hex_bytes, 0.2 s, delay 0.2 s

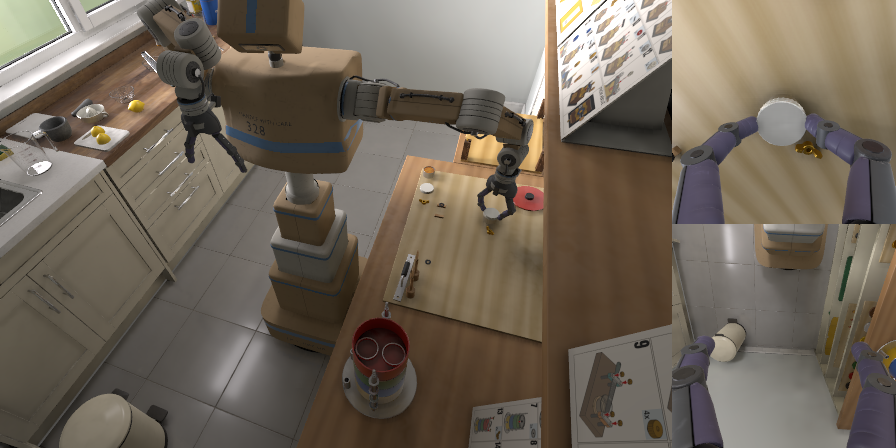R -334 565 734, 0 100 0, 95 0 -32, 126, tips 0 -74 146, 0 74 147. L 443 911 845, 0 100 1, 69 0 -72, 41, tips 0 27 145, 0 -30 146. Base. Camera 957, -5 74 67, 100 7 0

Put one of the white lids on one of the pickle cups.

8008008008008008000008008008008008008007FB802802809815D1ECB5800800800800800800800800800
